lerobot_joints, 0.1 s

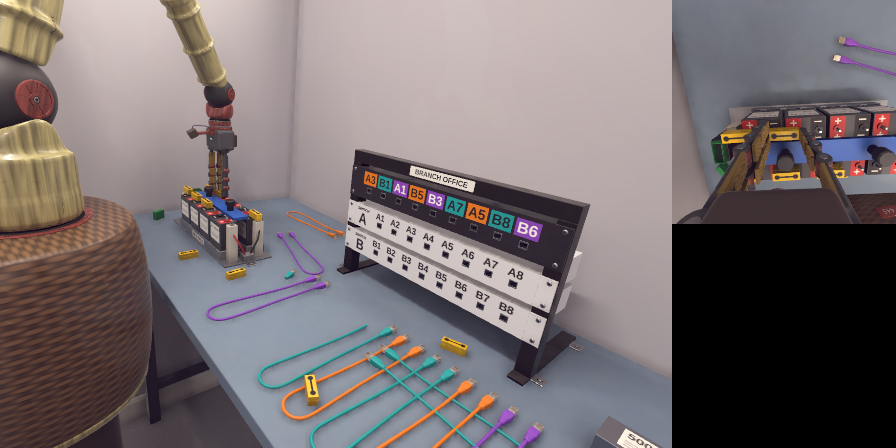R joints -25 20 33 88 0 39 35, 553 245 130, 0 0 -100, -18 -98 0, 46. Torso joints 316. Base. Camera -89 -748 440, 73 60 -33, 65 -75 9
{"j1.pos": -25.1, "j2.pos": 19.6, "j3.pos": 33.3, "j4.pos": 87.9, "j5.pos": 0.0, "j6.pos": 38.9, "j7.pos": 35.3, "grip.pos": 35, "t1.pos": 316.2, "forward.pos": 0.0, "left.pos": 0.0, "turn_left.pos": 0.0}

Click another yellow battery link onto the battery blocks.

{"j1.pos": -25.0, "j2.pos": 19.6, "j3.pos": 33.2, "j4.pos": 87.8, "j5.pos": -0.1, "j6.pos": 39.2, "j7.pos": 35.3, "grip.pos": 46, "t1.pos": 316.4, "forward.pos": -0.2, "left.pos": 0.0, "turn_left.pos": 0.0}
